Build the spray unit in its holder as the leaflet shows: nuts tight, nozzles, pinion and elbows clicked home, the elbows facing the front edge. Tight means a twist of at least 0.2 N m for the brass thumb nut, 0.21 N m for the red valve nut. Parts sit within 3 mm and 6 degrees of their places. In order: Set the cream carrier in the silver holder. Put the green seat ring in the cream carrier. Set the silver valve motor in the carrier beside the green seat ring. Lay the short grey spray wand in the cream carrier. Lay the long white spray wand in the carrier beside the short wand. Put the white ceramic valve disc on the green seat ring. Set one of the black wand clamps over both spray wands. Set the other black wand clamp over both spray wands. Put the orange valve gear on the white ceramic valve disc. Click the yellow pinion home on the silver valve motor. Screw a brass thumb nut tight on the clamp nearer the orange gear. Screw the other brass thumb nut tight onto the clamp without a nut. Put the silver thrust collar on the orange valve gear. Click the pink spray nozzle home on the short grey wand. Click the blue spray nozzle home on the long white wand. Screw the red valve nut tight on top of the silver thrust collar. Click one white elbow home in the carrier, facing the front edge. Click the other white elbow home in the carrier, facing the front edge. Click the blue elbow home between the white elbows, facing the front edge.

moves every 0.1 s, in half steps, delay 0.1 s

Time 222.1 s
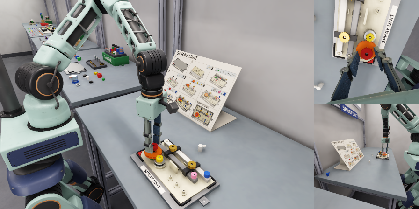C529 R490612385500600500462500407043e447499450

R500498500500382500500
R500498500500382500500e482458449
R498500499502380501500
R500500500502388501460e484468450
R501500498500430500460
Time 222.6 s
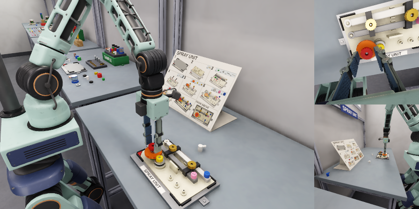C529 R490611385500600500567500425042e442487436

R500500500500476500460
hold
hold
hold
R499500502500508500500
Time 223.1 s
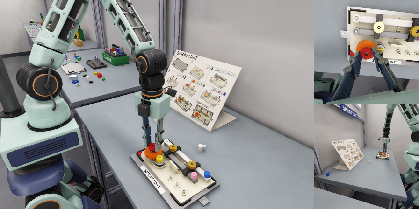C529 R491611385500600500580500441031e441485432

R499500502500550500500
R499500502500594500500e513528546
R500500500500616500500
R502500501498620499500e520542556
R502500501498620499500e520546556
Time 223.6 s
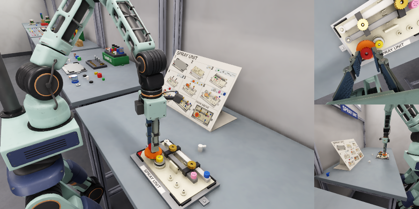C529 R490611385500600501523501403031e443490439

R502500501498618499500
R503500499498620499500e516552550
R503500499500620500500
R503500499500618500500e518554542
R500500500500618500500
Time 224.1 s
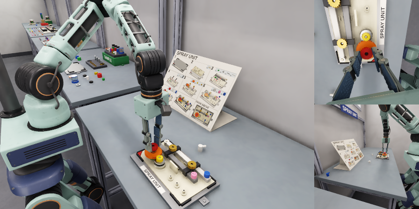C529 R490612385500600501422501437031e448502452

R500500500499620502500e517552535
R500500500499618502500
R500500500499620502500e514548527
R500500500499620502500e515552525
R500500500499620502500
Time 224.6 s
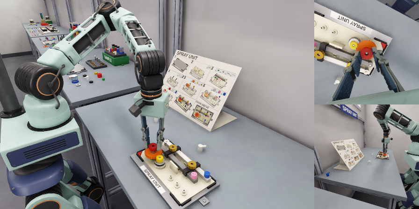C529 R490612385501600500410500543031e452516461

R500500500500618500500e512546517
R500500500500618500500
R500500500502620501500e512540512
R499500502502620501500
R499500502502620501500e512540508
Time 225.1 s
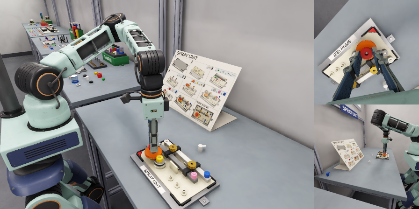C529 R490612384500600500499500600031e455528466

R499500502502618501500
R499500502502612501500e512534503
R500500500503570499500
R499500502501526498500
hold
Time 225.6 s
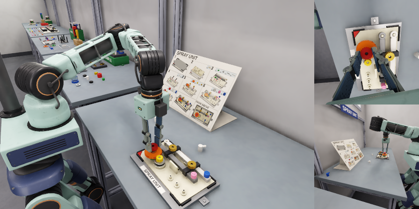C529 R490612384500600500575500566031e458537467

hold
R500500500502500501511
hold
R500500500
hold
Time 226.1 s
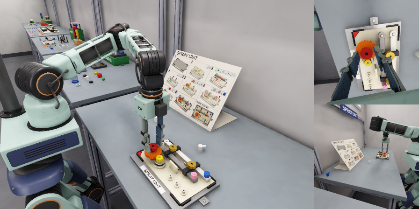C529 R490612384500600500576500565042e458537467

R500500500501490498500
R500500500500450500500
R500500500500406500500e493474497
R500500500500384500500
R500500500500380500500e490462493
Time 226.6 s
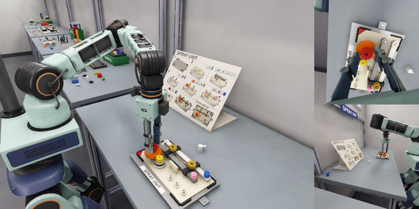C529 R490612385500600500538500593042e457534467

R500498500500380500500e490464493
R500500500500380500500
R500500500500380500500e488460488
R500498500498382499500
R500498500498382499500e487460485
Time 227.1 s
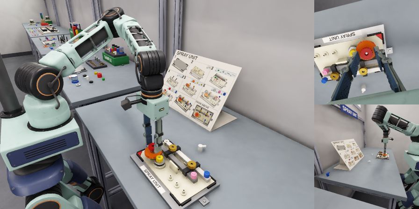C529 R490612385500600500441500581042e454523464

R498500499500382500500
R501500498500380500500e489456477
R501500498500380500500
R500500500500382500500e487454472
R500500500500380500500
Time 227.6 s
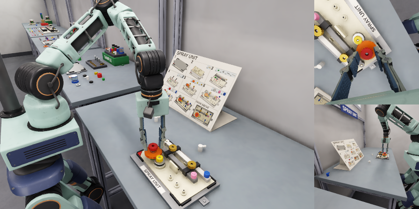C529 R490612385500600500401500483042e451511458

R500500500500380500500e483454465
R500498500500382500500
R500498500500382500500e483454461
R500500500500380500500
R500502500499380502500
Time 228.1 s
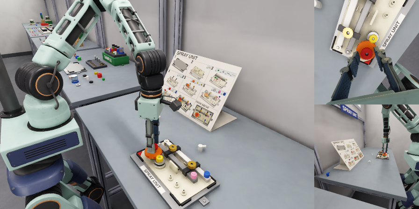C529 R490612385500600500484500401042e446497448

R498500499500380500500e481458451
R498498499500382500500
R500500500500390500460
R502500501500430500460e490482471
R500500500500476500460
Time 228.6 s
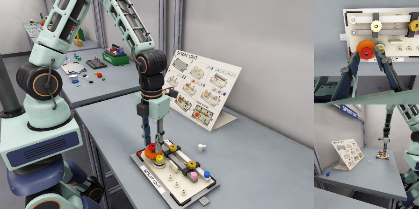C529 R491612385500600500578500437039e442486434

R499500502500496500466
hold
hold
R500500500500510500500
R500500500500550500500
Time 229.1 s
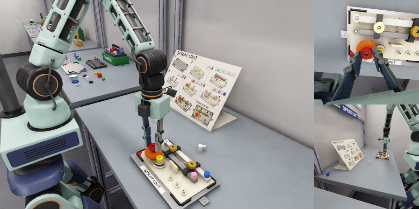C529 R490612385500600500580500440030e442486433

R500500500498596499500e513528546
R500500500498616499500e519540558
R500500500500620500500
R500500500498618499500e518548555
R502500501498618499500
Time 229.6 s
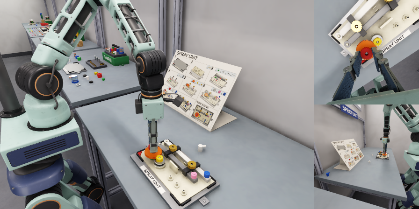C529 R490612385500600501501501400030e445493443

R502500501500620500500e518552546
R502500501499618502500
R500500500499618502500e517552539
R500500500500620500500
R500500500500620500500e516552532
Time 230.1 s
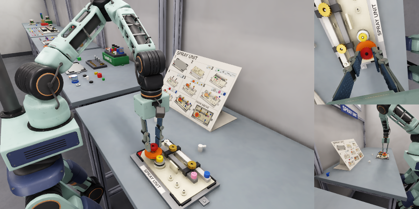C529 R490612385500600500416501446030e449506455

R500500500499620502500
R500500500499620502500e517550526
R500500500500618500500
R500500500500618500500e514546518
R500500500500620500500
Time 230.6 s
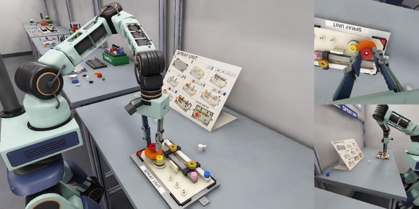C529 R490612385501600500421501561030e453519463

R500500500502620501500e514546513
R500500500502620501500
R500500500502620501500e512538508
R500500500502618501500
R500500500502620501500e511534505
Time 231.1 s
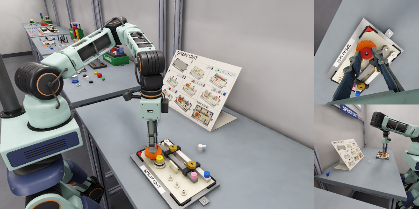C529 R490612384500600499521501598030e456531467

R500500500503612499500
R500500500503570499500
Re504508500
R499500502501504498500
hold
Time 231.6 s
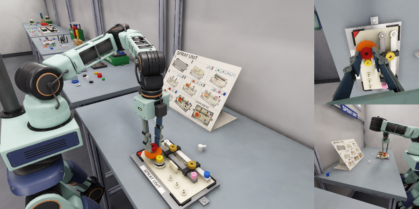C529 R490612384500600500576500565030e458538467

hold
R500500500501500498512
hold
hold
hold
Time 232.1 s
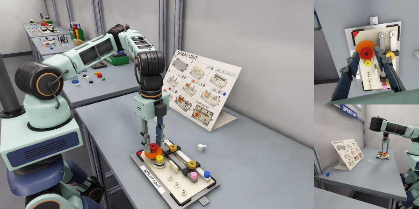C529 R490612384500600500576500565043e458538468

R500500500500492500500
R500500500500450500500
R500500500500404500500e495474496
R500498500500384500500
R500500500499380502500e490462493
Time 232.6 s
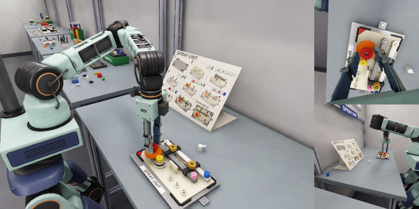C529 R490612384500600500537500593043e457534467

R500500500500382500500e490464493
R500500500500382500500
R500498500500380500500e489460490
R500498500500380500500
R500500500500380500500e487458485
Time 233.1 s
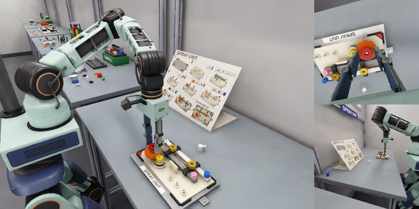C529 R490612385500600500433500574043e455524464

R500500500500380500500
R500500500500380500500e487456481
R500498500500382500500
R500500500500380500500e485454475
R500500500500380500500
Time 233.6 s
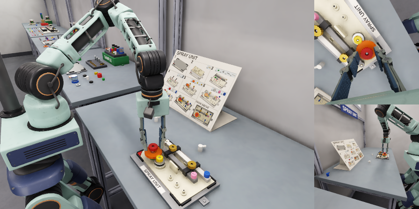C529 R490612385500600500404500472043e451511458

R500500500500380500500e482452467
R500500500500380500500
R498500499500380500500e483454461
R498500499500380500500
R500500500500380500500e482456454
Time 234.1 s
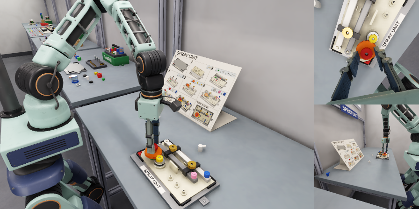C529 R490612385500600500484500401043e447498449

R500498500500382500500
R500500500500382500500e484460450
R500500500500390500460
R500500500500430500460
R500500500500476500460
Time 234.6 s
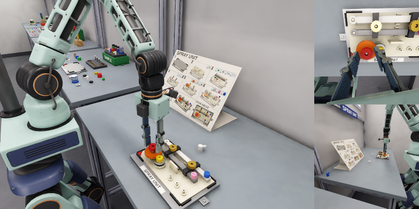C529 R491612385500600500578500437040e442487435

R500500500500496500465
hold
hold
R500500500500510500500
R500500500500550500500e509520528
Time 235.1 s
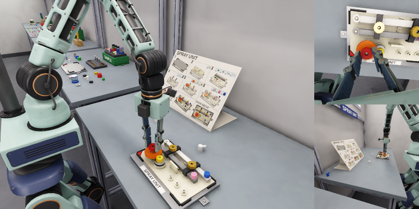C529 R491612385500600500580500440031e442486433

R500500500500594500500
R500500500500616500500e518542555
R500500500499618502500
R502500501499620502500e521548552
R502500501500620500500
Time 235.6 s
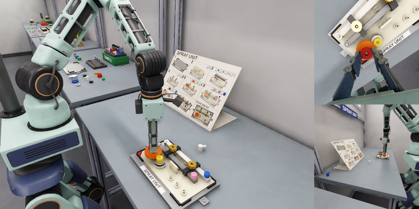C529 R490612385500600500501500400031e445494444

R500500500500618500500e518550546
R500500500500620500500
R500500500500618500500e517552539
R500500500500620500500
R500500500500620500500
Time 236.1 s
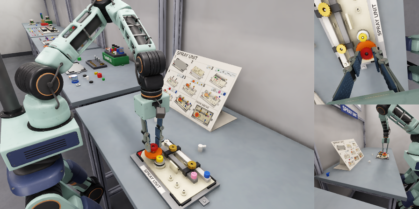C529 R490612385500600500411500455031e450508456

R500500500500620500500e513550528
R500500500500618500500
R500500500499620502500e514548522
R500500500499620502500
R500500500500620500500e512546517
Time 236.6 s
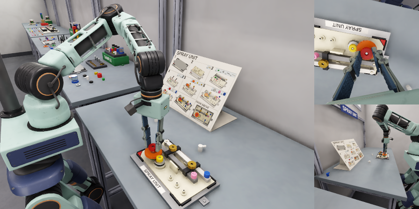C529 R490612385500600500421500562031e454520463

R500500500500618500500
R500500500500620500500e511542510
R500500500500620500500
R500500500500620500500e510538507
R500502500502620501500
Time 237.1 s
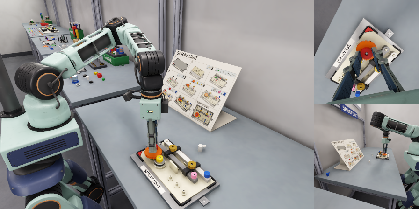C529 R490612384500600500521500598031e456531466

R500502500502612501500e511536505
R500502500500570500500
hold
hold
hold
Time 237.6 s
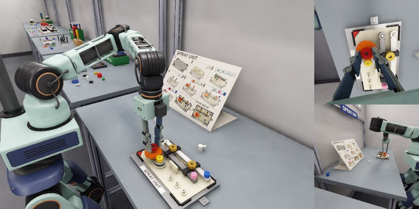C529 R490612384500600500576500565031e458538468

R500502500500500500511
hold
R500500500
hold
R500500500500474500500
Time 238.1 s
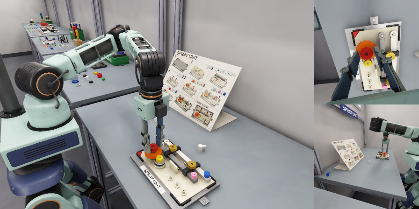C529 R490613384500600500576500565042e458538468

R500500500500428500500e495478496
R500500500500396500500
R500498500500388500500e492466494
R500498500500388500500
R500500500500384500500e493468492
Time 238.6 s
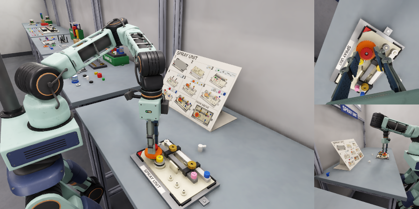C529 R490612384500600500509500600042e457532466

R500500500500386500500
R500500500500386500500e490462489
R500500500500386500500
R500500500500386500500e489460486
R500498500500386500500
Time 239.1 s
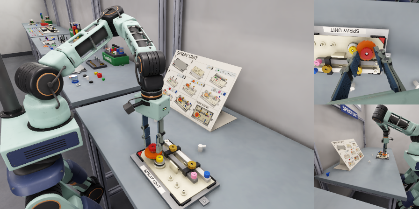C529 R490613385500600500423500563042e454522463

R500500500500386500500e488460483
R500500500500386500500
R500500500500386500500e486458478
R500498500500386500500
R500498500500386500500e485454471
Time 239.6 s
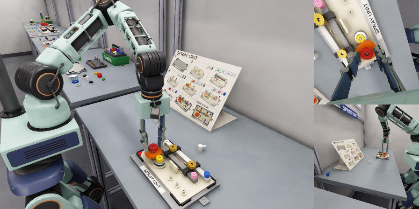C529 R490612385500600500412500453042e451510457

R500500500500386500500
R500500500500386500500e483456465
R498500499500386500500
R498500499500388500500e482456458
R500500500500386500500
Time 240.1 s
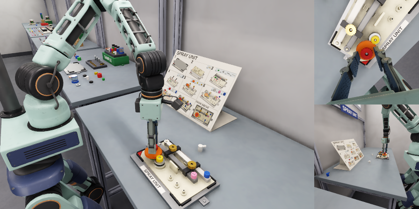C529 R490612385500600500500500400042e447497447

R500500500500388500500e484460455
R500500500500388500500
R500500500500386500500e483466452
R500498500500412500460
R500498500500456500500
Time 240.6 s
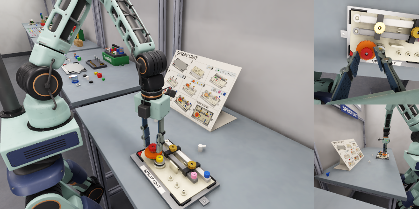C529 R491612385500600500586500449042e442487434

R500500500
hold
hold
hold
R500502500500528500500
